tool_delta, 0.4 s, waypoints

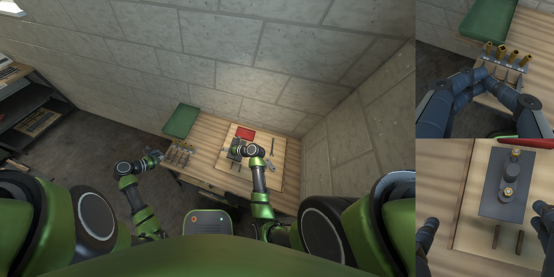R 165 816 417, -1 89 45, 99 6 -9, 124, tips 0 -71 145, 12 70 147, -12 70 147. L -290 745 362, 7 67 74, 100 0 -9, 0, tips 0 3 144, 12 -4 146, -12 -4 146. Base. Head 0 58. Camera 964, 0 85 53, 100 0 0

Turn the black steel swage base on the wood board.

R522544554483479528501t500500500i500500500m500500500 L500500500500500500501t500499500i500500500m500500500 B500500500
